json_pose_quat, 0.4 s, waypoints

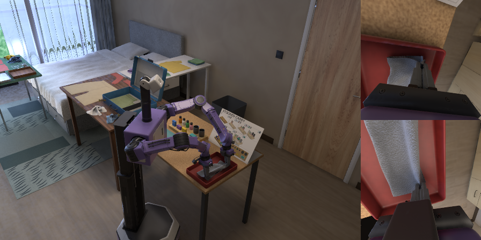R 461 44 874, 16 -10 -98, 83 -53 19, 4. L 584 210 873, 16 -10 -98, 82 -53 19, 6. Base. Camera 714 -1452 2207, -25 82 -51, 96 29 1
{"right": {"position": [0.461, 0.044, 0.874], "rotation": [0.084, 0.874, 0.476, 0.044], "gripper": 0.004}, "left": {"position": [0.584, 0.210, 0.873], "rotation": [0.082, 0.875, 0.475, 0.046], "gripper": 0.006}, "base": [0.000, 0.000, 0.000]}

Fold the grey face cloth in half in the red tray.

{"right": {"position": [0.454, 0.048, 0.883], "rotation": [0.183, 0.859, 0.467, 0.099], "gripper": 0.001}, "left": {"position": [0.578, 0.214, 0.884], "rotation": [0.182, 0.859, 0.467, 0.102], "gripper": 0.005}}
